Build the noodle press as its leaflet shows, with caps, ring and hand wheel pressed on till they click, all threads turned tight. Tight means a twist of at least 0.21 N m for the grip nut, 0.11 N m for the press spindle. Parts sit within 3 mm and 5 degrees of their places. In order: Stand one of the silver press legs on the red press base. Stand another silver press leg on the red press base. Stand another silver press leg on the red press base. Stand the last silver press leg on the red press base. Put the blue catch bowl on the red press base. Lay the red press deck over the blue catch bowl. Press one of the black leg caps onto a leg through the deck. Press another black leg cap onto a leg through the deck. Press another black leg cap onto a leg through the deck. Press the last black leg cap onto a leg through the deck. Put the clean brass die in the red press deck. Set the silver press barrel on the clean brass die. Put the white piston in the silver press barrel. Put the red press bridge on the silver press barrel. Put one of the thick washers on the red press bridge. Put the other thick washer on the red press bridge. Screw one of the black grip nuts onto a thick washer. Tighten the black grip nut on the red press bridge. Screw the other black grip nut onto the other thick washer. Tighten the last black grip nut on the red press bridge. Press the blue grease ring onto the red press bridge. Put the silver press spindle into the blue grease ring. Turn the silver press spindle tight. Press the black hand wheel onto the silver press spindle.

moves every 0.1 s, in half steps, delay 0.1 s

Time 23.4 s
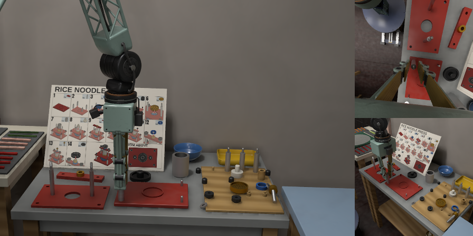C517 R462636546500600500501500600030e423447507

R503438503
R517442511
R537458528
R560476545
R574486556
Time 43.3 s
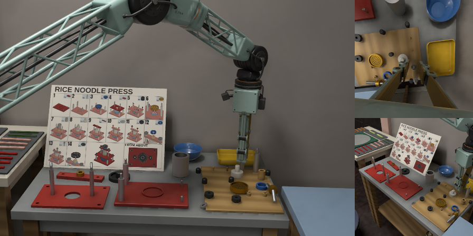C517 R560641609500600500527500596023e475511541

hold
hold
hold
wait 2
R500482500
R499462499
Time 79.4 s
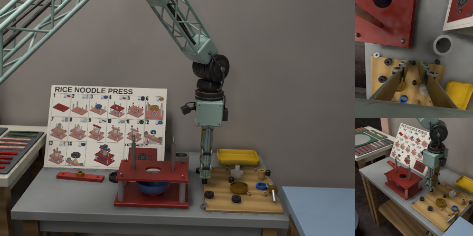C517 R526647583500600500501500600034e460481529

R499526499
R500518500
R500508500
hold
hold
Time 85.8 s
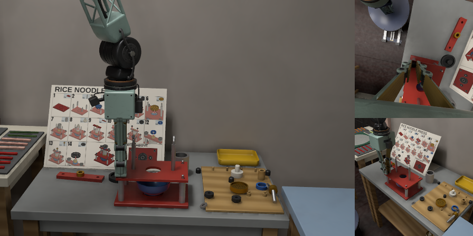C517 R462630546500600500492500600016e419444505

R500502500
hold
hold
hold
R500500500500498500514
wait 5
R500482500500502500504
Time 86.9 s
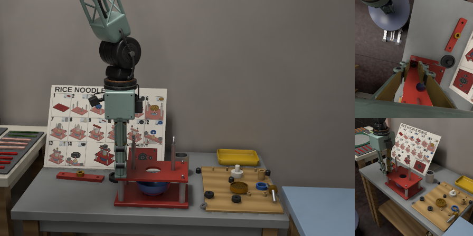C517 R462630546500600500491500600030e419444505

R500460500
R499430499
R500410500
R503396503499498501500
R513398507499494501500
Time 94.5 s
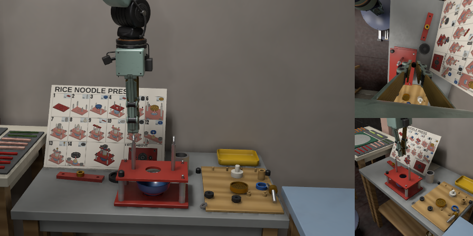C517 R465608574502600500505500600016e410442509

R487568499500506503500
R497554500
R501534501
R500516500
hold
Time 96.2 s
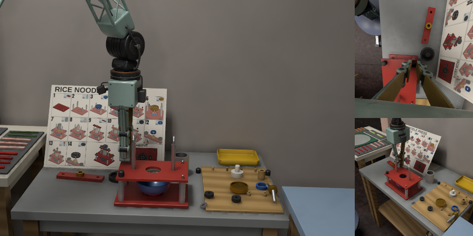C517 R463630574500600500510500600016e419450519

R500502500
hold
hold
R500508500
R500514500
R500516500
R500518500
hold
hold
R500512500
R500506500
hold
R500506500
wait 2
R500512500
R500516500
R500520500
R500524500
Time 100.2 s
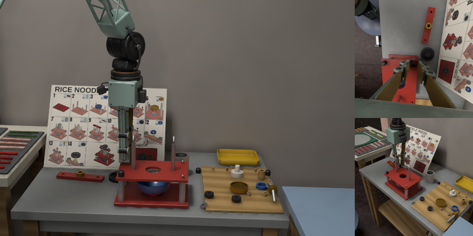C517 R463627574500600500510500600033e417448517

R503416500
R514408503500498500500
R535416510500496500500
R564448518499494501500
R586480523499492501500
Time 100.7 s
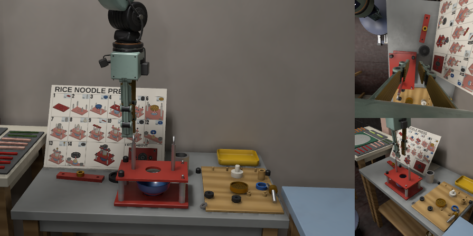C517 R468605575501600501507499600034e412442508

R599510525499492501500
R601526526500492500500
R601536526500492497500
R599536525500492497500
R601536526501492496500
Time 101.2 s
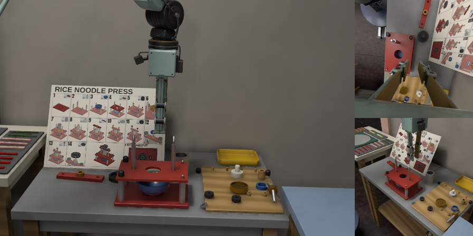C517 R494609582498600499500501600034e431454517

R601538526501492496500
R601536526501492496500
R599538525501492496500
R599538525503492494500
R598536526503492494500
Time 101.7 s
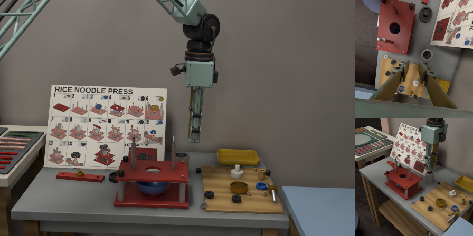C517 R521618589498600499492501600034e450471525

R601536526501492496500
R601538526501492496500
R599538525504492496500
R599538525504492496500
R599538527503492494500
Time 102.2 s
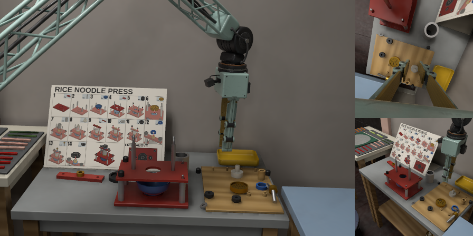C517 R548627595498600499484500599034e468492531

R599540527501492496500
R599538525501492496500
R596542525503492494500
R582542522503492494500
R567538518
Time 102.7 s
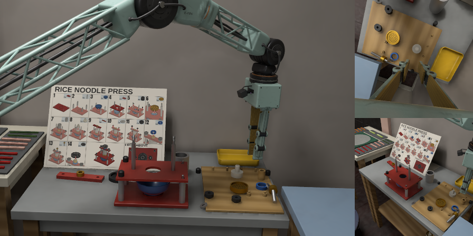C517 R574637602498600499477501597034e485522537

R544534512501498496500
R524526507501498496500
R511516503
hold
hold
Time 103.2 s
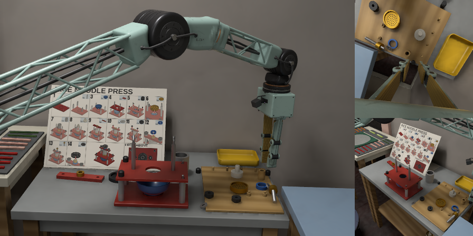C517 R582643604499600499475501597034e489532538

hold
hold
hold
hold
R500510500
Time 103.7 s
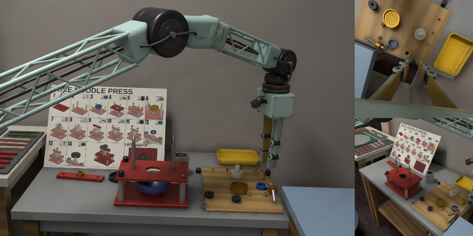C517 R582643604500600500475500597034e488531538

R500520497
R500530497
R500532497
R499528499
R500518500
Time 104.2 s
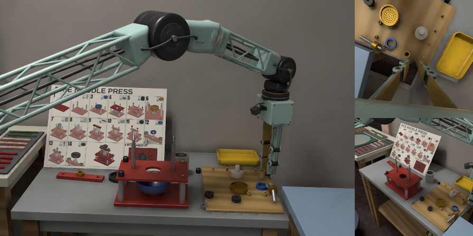C517 R582650603500600499475500597034e489533538

R500506500
hold
R500500500
R500500500501500501474
hold
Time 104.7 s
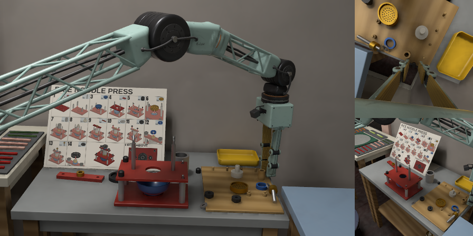C517 R582651603500600500475500597034e489534538

R500500500500500500500
hold
hold
hold
hold
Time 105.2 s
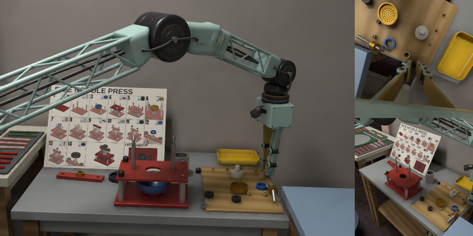C517 R582651603500600500475500597016e489534538

hold
R500482500
R496462496
R481440485500502500500
R466432472500504500500
R446438458500506500500
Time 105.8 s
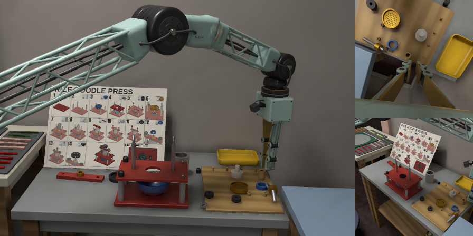C517 R580642601500600500476500597016e485520535

R433454448499506501500
R423468441497506503500
R422476440499508504500
R419482437497508506500
R420486436497508506500
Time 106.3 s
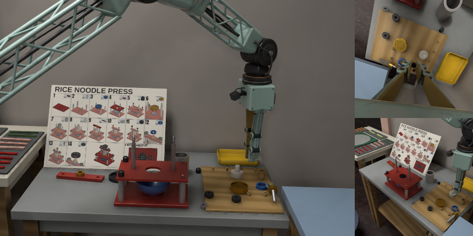C517 R560632586502600502482499598016e471490525

R420486439497508506500
R419484437496508504500
R419484437496508504500
R419486437497508506500
R420486436497508506500
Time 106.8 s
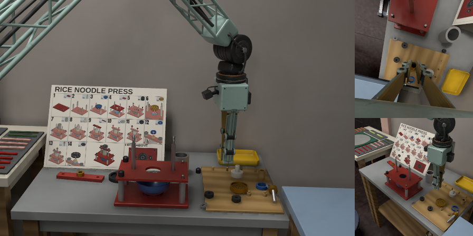C517 R537628569502600501490499599016e457470514

R420486436497510506500
R422486437496510504500
R423486439496508504500
R432488447496506504500
R444488457499506504500
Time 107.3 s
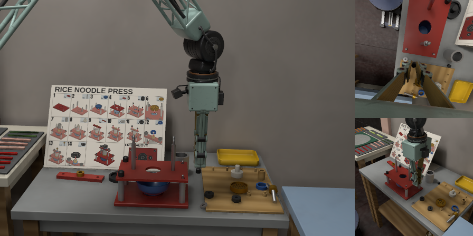C517 R515624552502600501498499600016e443455504

R460494469
R474496478
R490500490497502503500
hold
hold
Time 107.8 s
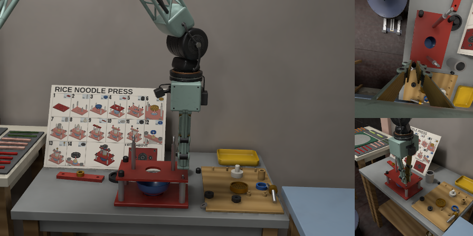C517 R507623546500600501500499600016e440452501

hold
hold
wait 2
R500512500
R500526500
R500530500
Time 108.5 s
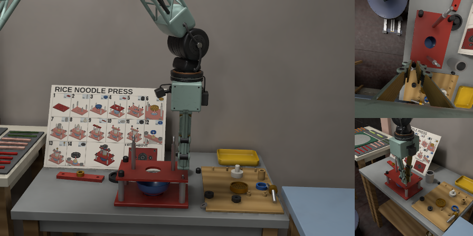C517 R507624546500600500501500600016e441453502

R500524500
R500518500500500500500
R500514500
hold
hold
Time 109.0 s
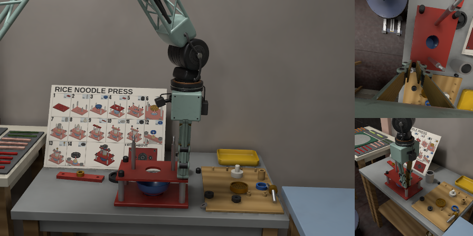C517 R507630546500600500501500600016e444455504

hold
hold
R500508500
R500514500
R500518500
R500520500
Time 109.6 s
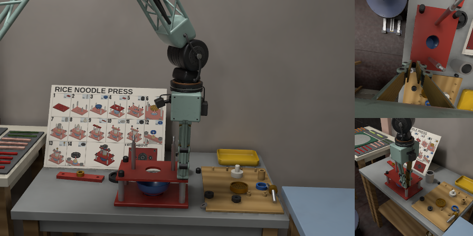C517 R507630546500600500501500600016e444455504

hold
hold
R500512500
R500504500
R500502500
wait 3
R500500500500500500514
hold
hold
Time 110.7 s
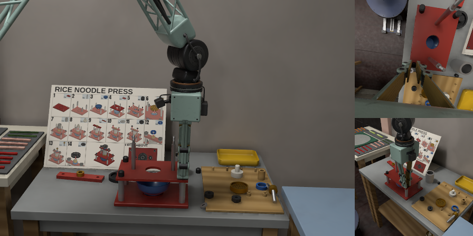C517 R507630546500600500501500600021e444455504

R501500501
hold
hold
hold
R500482500500500500504
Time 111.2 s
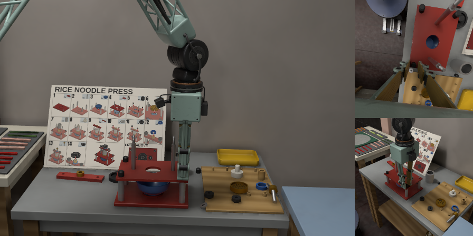C517 R507630546500600500501500600030e444455504

R500458500
R499430499
R500414503
R503410517
R507420538
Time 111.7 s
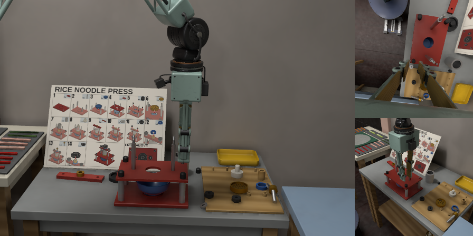C517 R508611548501600501501499600034e434448498

R513452566
R518484588
R521514602
R519530603
R521538602
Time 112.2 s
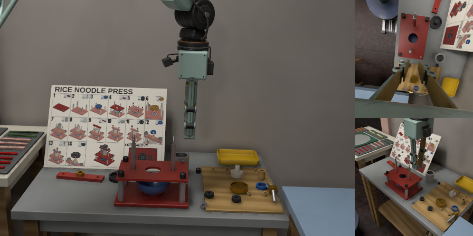C517 R512607570500600499501501600034e437455510

R519540600
R519542600
R518546599
R518554593
R518566585
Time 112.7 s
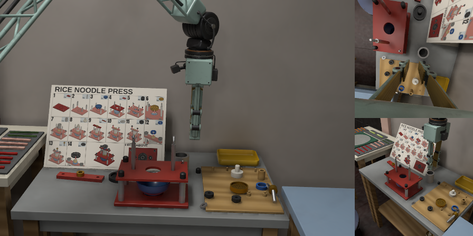C517 R518618597499600498501502600034e446471529

R515582568
R509590551
R506588528
R503578511
R500556503
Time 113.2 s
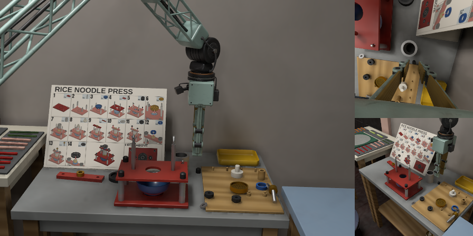C517 R521640608499600499501501600034e454486541

R497536500
R500516500
R500506500
hold
hold
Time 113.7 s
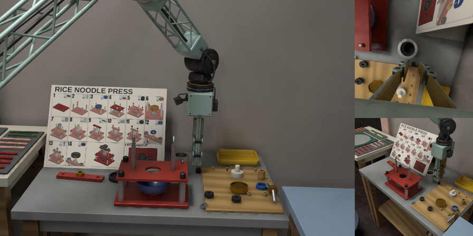C517 R520645608500600500501500600034e455488542

hold
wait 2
R500510500
R500522500
R501532499
R500532497
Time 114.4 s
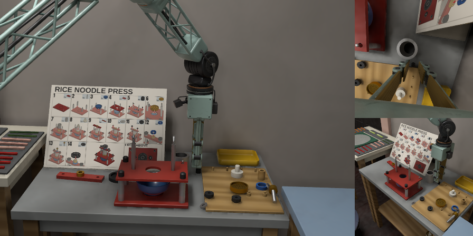C517 R520649608500600500501500600034e456490543

R500526500
R500518500
hold
hold
hold
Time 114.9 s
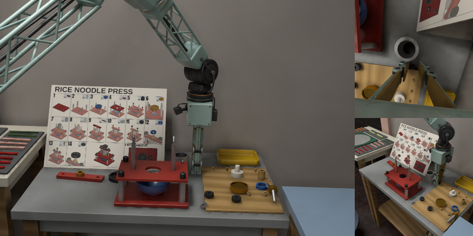C517 R520653608500600500501500600034e457492544

R500500500500500500474
hold
hold
hold
hold
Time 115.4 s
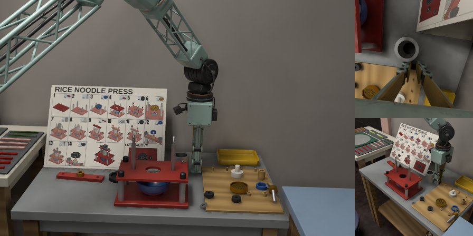C517 R520653608500600500501500600017e457492544

hold
hold
hold
R500482500
R500460500
R499430499
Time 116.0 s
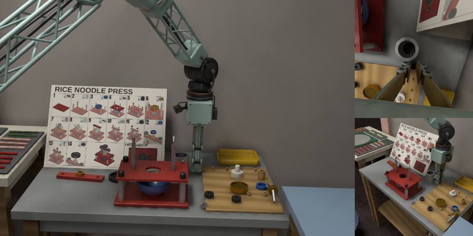C517 R520649608500600500501500600016e456490543

R499414496
R491406480499496501500
R484410462499490501500
R474430438499486501500
R468454418499484501500
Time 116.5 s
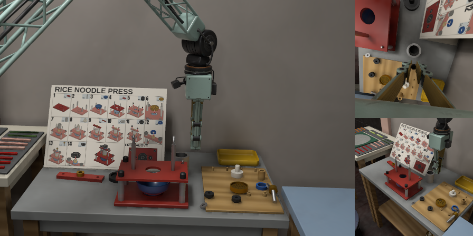C517 R517626600501600501494499600016e447473532

R462480407497482503500
R462492407497480503500
R467498417497482503500
R471496432496486504500
R480498452494490503500
